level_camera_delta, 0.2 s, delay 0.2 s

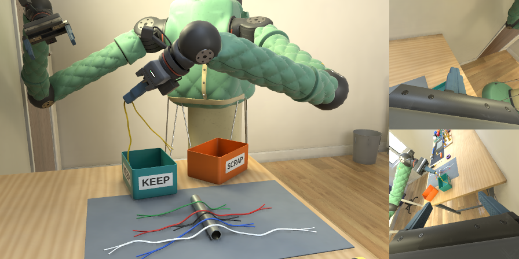R -410 46 1112, 43 55 -72, -90 33 -28, 110. L -147 146 851, -76 59 27, 34 0 94, 0. Camera 352, 0 25 97, 100 0 0

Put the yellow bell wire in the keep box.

R499500500500500500500 L459528511497500493501
